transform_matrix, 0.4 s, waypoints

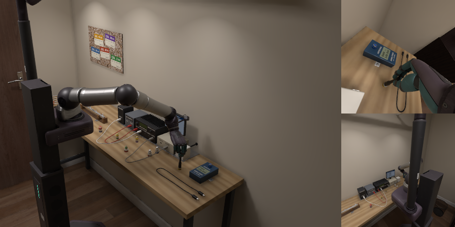R 497 -397 100, 0 0 -100, -21 -98 0, 0, tips 15 40 125, 25 55 126, 6 55 126, -10 40 60, -21 40 54. Base. Camera -537 -1418 969, 62 67 -40, 74 -67 4
matrix: 0.978 -0.208 0.001 0.497 -0.208 -0.978 0.001 -0.397 0.001 -0.001 -1.000 0.100; gripper: 0.000; thumb: 0.015 0.040 0.125; index: 0.025 0.055 0.126; middle: 0.006 0.055 0.126; ring: -0.010 0.040 0.060; little: -0.021 0.040 0.054
base: 0.000 0.000 0.000

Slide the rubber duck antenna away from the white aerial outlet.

matrix: 0.978 -0.208 0.002 0.497 -0.208 -0.978 0.000 -0.395 0.002 0.000 -1.000 0.104; thumb: 0.016 0.050 0.122; index: 0.023 0.051 0.124; middle: 0.006 0.050 0.124; ring: -0.010 0.041 0.057; little: -0.021 0.041 0.052
